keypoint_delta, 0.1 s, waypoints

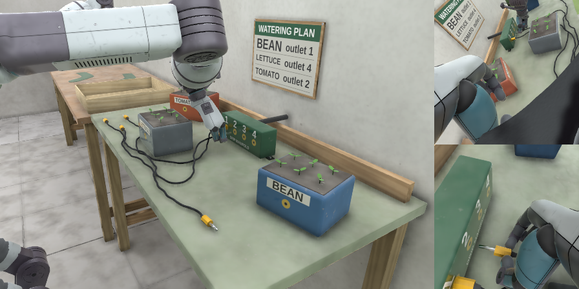R 6 447 1086, 16 89 42, 38 34 -86, 4, tips 25 39 133, 27 72 135, 9 56 78. L -439 199 1559, 0 100 1, -87 0 50, 16, tips 25 -33 133, 25 -84 135, 8 -54 93. Base. Camera 1306, 0 40 92, 100 0 0

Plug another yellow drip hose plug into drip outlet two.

R507500504502501496498499504t501506498i501495498m500501500 L500500500496500503504500498t500500500i500500500m500500500 B500500500
